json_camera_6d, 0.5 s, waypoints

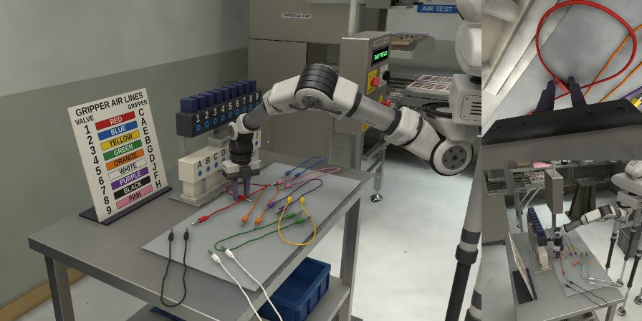R 0 113 1481, 0 93 37, 92 -14 36, 27. Base. Camera 652, 0 -93 -35
{"arm": {"position": [0.000, 0.113, 1.481], "rotation": [-0.388, -0.340, 0.857, 0.922, -0.139, 0.362], "gripper": 0.027}, "base": [0.000, 0.000, 0.000]}

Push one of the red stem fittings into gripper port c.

{"arm": {"position": [0.000, 0.116, 1.483], "rotation": [-0.387, -0.340, 0.857, 0.922, -0.138, 0.362], "gripper": 0.000}, "base": [0.000, 0.000, 0.000]}
